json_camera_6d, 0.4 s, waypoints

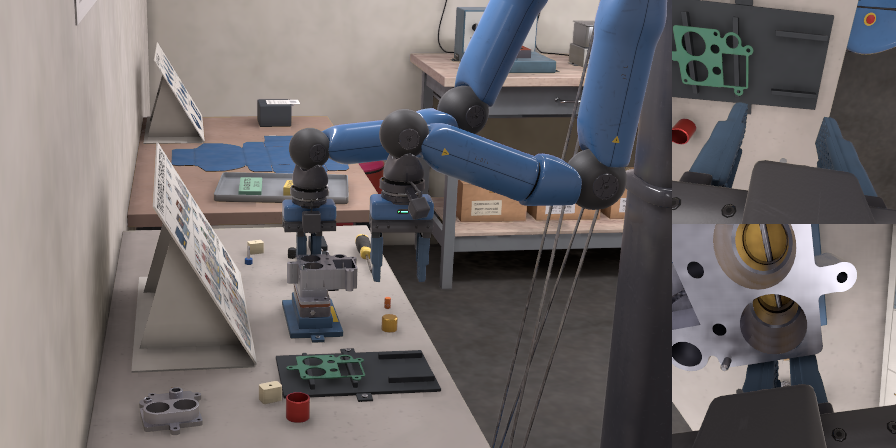R -51 77 1975, -2 95 30, -99 2 -14, 14. L 100 76 1677, -2 95 30, 100 0 5, 60. Base. Camera 746, 2 -95 -30
{"right": {"position": [-0.051, 0.077, 1.975], "rotation": [0.137, 0.302, -0.943, -0.990, 0.025, -0.136], "gripper": 0.014}, "left": {"position": [0.100, 0.076, 1.677], "rotation": [-0.052, -0.298, 0.953, 0.998, 0.002, 0.055], "gripper": 0.060}, "base": [0.000, 0.000, 0.000]}

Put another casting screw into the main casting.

{"right": {"position": [-0.048, 0.059, 1.982], "rotation": [0.137, 0.302, -0.943, -0.990, 0.025, -0.136], "gripper": 0.014}, "left": {"position": [0.100, 0.076, 1.677], "rotation": [-0.052, -0.298, 0.953, 0.998, 0.002, 0.055], "gripper": 0.060}, "base": [0.000, 0.000, 0.000]}
